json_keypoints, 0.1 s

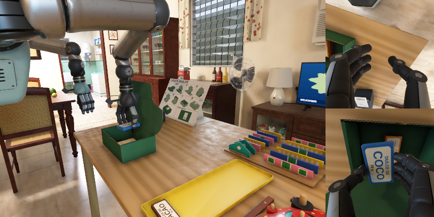R 498 -15 137, 0 -1 -100, 11 99 -1, 49, tips 0 -33 145, 23 33 146, 0 34 146, -23 34 147. L 446 288 169, 1 -9 -100, 1 100 -9, 34, tips 0 26 145, 23 -25 147, 0 -25 147, -23 -25 147. Base. Camera -7 -674 411, 72 64 -25, 66 -75 -4
{"right": {"points": [498.6, -13.8, 257.3, 494.5, -49.6, 137.7, 502.3, 19.2, 136.9], "thumb": [0.0, -33.0, 144.7], "index": [23.0, 33.3, 146.4], "middle": [0.0, 33.9, 146.4], "ring": [-23.0, 34.4, 146.7]}, "left": {"points": [444.7, 299.1, 288.4, 445.8, 314.8, 166.5, 445.4, 261.4, 171.4], "thumb": [0.0, 26.5, 145.1], "index": [23.0, -24.6, 146.7], "middle": [0.0, -24.9, 146.8], "ring": [-23.0, -25.0, 146.8]}, "base": [0.0, 0.0, 0.000]}

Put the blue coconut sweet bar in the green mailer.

{"right": {"points": [505.9, 17.7, 236.5, 500.3, -9.7, 116.6, 512.1, 43.3, 116.3], "thumb": [0.0, -9.4, 137.7], "index": [23.0, 19.8, 143.5], "middle": [0.0, 20.2, 143.5], "ring": [-23.0, 20.0, 144.4]}, "left": {"points": [445.0, 298.6, 288.5, 446.1, 314.2, 166.5, 445.6, 261.1, 171.4], "thumb": [0.0, 26.1, 145.1], "index": [23.0, -24.7, 146.6], "middle": [0.0, -24.1, 146.7], "ring": [-23.0, -24.2, 146.7]}, "base": [0.0, 0.2, 0.000]}
